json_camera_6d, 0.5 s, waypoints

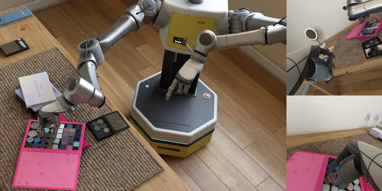R -365 148 1514, -13 90 42, -98 -18 8, 4, tips 16 36 135, 17 65 136, 7 47 80, -11 43 71. L 142 -12 1586, -17 77 61, 52 -45 72, 0, tips 27 -85 102, 31 -118 131, 6 -44 71, -10 -41 63. Camera 1319, 8 -68 -73
{"right": {"position": [-0.365, 0.148, 1.514], "rotation": [-0.151, 0.400, -0.904, -0.980, -0.182, 0.083], "gripper": 0.004, "thumb": [0.016, 0.036, 0.135], "index": [0.017, 0.065, 0.136], "middle": [0.007, 0.047, 0.080], "ring": [-0.011, 0.043, 0.071]}, "left": {"position": [0.142, -0.012, 1.586], "rotation": [-0.836, -0.442, 0.325, 0.521, -0.454, 0.723], "gripper": 0.000, "thumb": [0.027, -0.085, 0.102], "index": [0.031, -0.118, 0.131], "middle": [0.006, -0.044, 0.071], "ring": [-0.010, -0.041, 0.063]}}

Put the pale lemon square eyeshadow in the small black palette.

{"right": {"position": [-0.352, 0.165, 1.532], "rotation": [-0.087, 0.374, -0.923, -0.987, -0.159, 0.029], "gripper": 0.000, "thumb": [0.016, 0.040, 0.135], "index": [0.017, 0.060, 0.136], "middle": [0.006, 0.047, 0.080], "ring": [-0.011, 0.043, 0.072]}, "left": {"position": [0.142, -0.012, 1.586], "rotation": [-0.836, -0.442, 0.325, 0.521, -0.454, 0.723], "gripper": 0.000, "thumb": [0.027, -0.085, 0.103], "index": [0.031, -0.118, 0.132], "middle": [0.006, -0.044, 0.070], "ring": [-0.010, -0.041, 0.063]}}
